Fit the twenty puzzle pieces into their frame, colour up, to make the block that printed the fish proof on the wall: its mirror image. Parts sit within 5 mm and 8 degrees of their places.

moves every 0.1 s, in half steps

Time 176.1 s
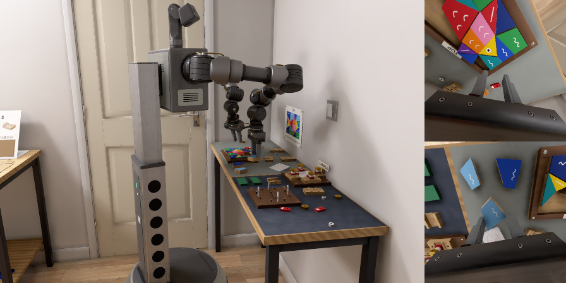C513 R550615648500600500474500597045e580516604 L534614725519596519429500570033e509514761

R496494529500540500500e496500524 L530496521496460504500
R496494529502540499500e494500528 L529498522496462504500
R496496529502540499500 L530498521493462504500
R497496530500540500500 L530498521493462504500
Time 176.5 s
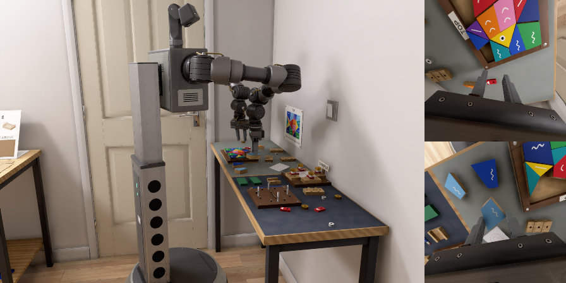C513 R550614654501600500502500600045e579516608 L541613729510598519412500548033e509514761

R495498531500538500500 L529500522495460503500
R495498531500538500500 L530500521495460503500
R496498529500540500500 L530500521494462501500
R496498529500540500500 L530500521494462501500
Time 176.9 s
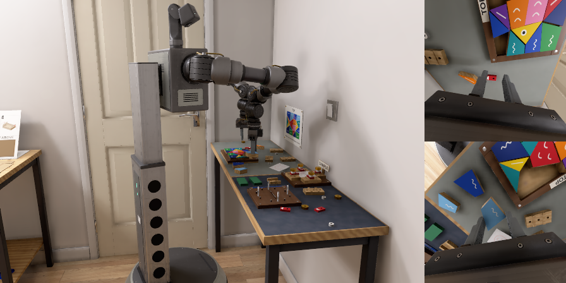C513 R549613660500600500530500595045e578518614 L547613733504599517402500522033e509515760

R497498530500538500500 L530500521494462501500
R497498530500538500500 L530502521494462501500
R497500530502540499500e491500527 L530502521493462499500
R494500529502540499500e490486534 L528504520495462498500
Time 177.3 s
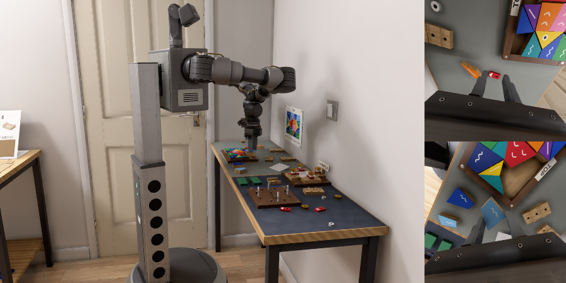C513 R548613665500600500552500585045e576519619 L552614737499599513400499498033e510517759

R496500529500540500500e490484534 L530502521495460498500
R496498529500538500500e491494527 L529504519493462499500
R496500529500538500500e491504522 L530506521493462499500
R496500529500538500500e489510523 L529508522495462498500
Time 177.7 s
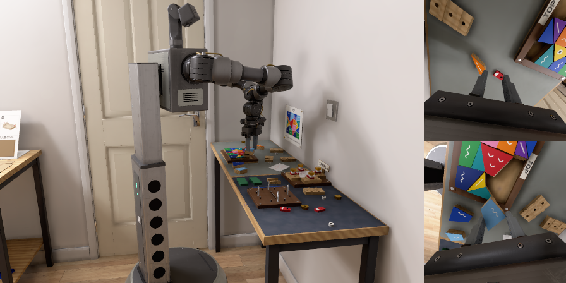C513 R548613672501600500576500565045e574517625 L559615742497600507405499467033e511519757

R497500530500540500500e490508521 L529510519496462496500
R497498530502540499500e490506521 L527512518496462496500
R495498531502540499500 L527516518494462496500
R496500529500538500500 L521520516494462496500
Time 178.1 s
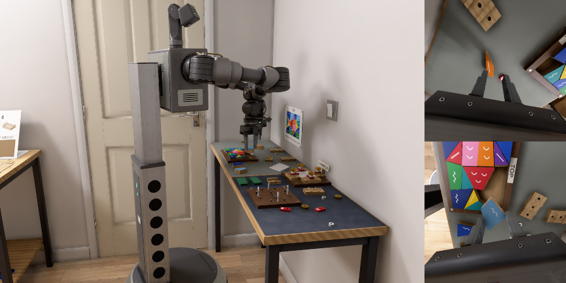C513 R547613678501600500591499541045e572519629 L565618746498600502418499443033e512523754

R496502529500538500500e488492526 L517522512496466496500
R497502530500540500500e487484529 L511520508498472496500
R495500531500540500500 L506516504498480496500
R495500531500540500500 L503510501499488498500
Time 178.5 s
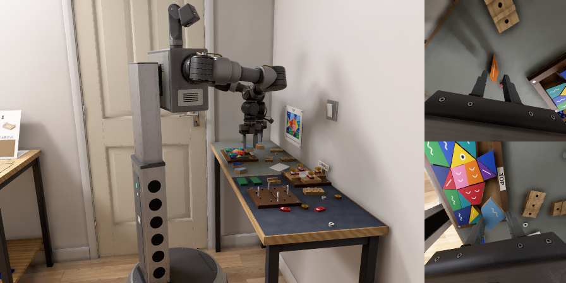C513 R546614685500600500599500514045e569518635 L567621747500600500429500430033e512527752

R496502529502540499500
R496504529502540499500
R496508529500538500500 L500500500
R497508526500536500500
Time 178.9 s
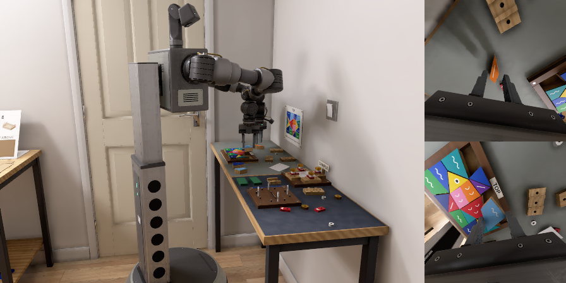C513 R546615690500600500599499487045e566521639 L567622747500600500430500429033e512527751

R496508524500532500500
R497510517502528499500
R498510510502520499500
R501508502500512500500
